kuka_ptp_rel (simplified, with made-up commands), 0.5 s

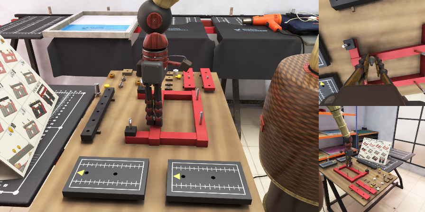R joints -13 18 37 100 0 25 13, 515 109 62, 0 0 -100, 0 -100 0, 19. Torso joints 258. Camera 370 729 461, 18 -85 -50, -98 -21 -1

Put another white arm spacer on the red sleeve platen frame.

PTP_REL {A1 -0.01, A2 0.10, A3 0.05, A4 -0.05, A5 0.00, A6 -0.09, A7 0.01}
GRIP(30.6)
